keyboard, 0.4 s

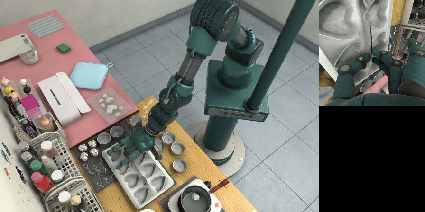R -113 927 439, -54 79 -30, -67 -62 -42, 0, tips 0 -11 144, 35 78 145, 12 7 146, -12 7 146, -35 86 142. Camera 960, 0 80 60, 100 0 0

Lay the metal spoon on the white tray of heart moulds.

> r2 z8 thumb 0 -6 1 index 0 6 -3 middle 0 6 0 ring 0 7 0 little 0 3 -2
